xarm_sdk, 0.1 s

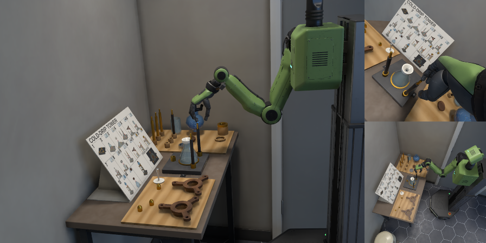R 517 -134 196, 0 0 -100, 100 8 0, 26, tips 15 26 125, 23 68 126, 6 68 125, -10 40 66. Base. Camera 380 1593 780, 12 -94 -32, -99 -10 -8
arm.set_servo_cartesian([517.3, -134.1, 195.5, -179.9, -0.1, 94.6])
arm.set_gripper_position(233)
arm.move_thumb(14.8, 26.5, 124.5)
arm.move_index(23.3, 67.8, 125.8)
arm.move_middle(6.4, 67.7, 125.4)
arm.move_ring(-9.9, 40.0, 65.9)
base.move(0.0, 0.0, 0.0)

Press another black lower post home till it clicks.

arm.set_servo_cartesian([519.2, -133.6, 182.5, -179.9, 0.0, 94.5])
arm.set_gripper_position(234)
arm.move_thumb(14.7, 26.4, 124.5)
arm.move_middle(5.6, 67.8, 125.3)
arm.move_ring(-9.9, 40.0, 65.4)
